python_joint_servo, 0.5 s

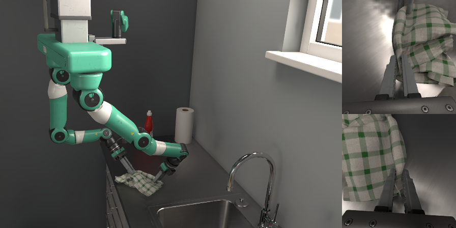R joints 2 40 33 -151 90 -110, 381 -94 20, -23 50 -84, 96 26 -10, 14. L joints -7 -11 101 -143 62 -50, 305 34 22, 40 -58 -71, -76 -65 10, 10. Torso joints 448. Base. Camera -408 -1464 927, 50 80 -33, 86 -51 6
right.servo_j([0.035, 0.696, 0.583, -2.631, 1.562, -1.921])
right.gripper.move(0.014)
left.servo_j([-0.120, -0.195, 1.758, -2.503, 1.082, -0.870])
left.gripper.move(0.010)
torso.move(0.448)
base.move(0.000, 0.000, 0.000)

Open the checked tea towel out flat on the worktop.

right.servo_j([0.035, 0.651, 0.667, -2.638, 1.596, -1.900])
right.gripper.move(0.005)
left.servo_j([-0.141, -0.204, 1.767, -2.516, 1.077, -0.846])
left.gripper.move(0.005)
